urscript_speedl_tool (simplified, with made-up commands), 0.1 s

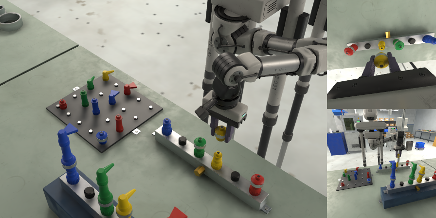R 160 795 766, 1 100 0, -80 1 61, 34. Base. Camera 966, 0 67 74, 100 0 0

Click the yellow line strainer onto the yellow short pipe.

speedl(in_tool([-0.004, 0.009, 0.096, 0.00, 0.00, 0.00]), a=5)
rq_move(253)
set_base([0.000, 0.000, 0.00])
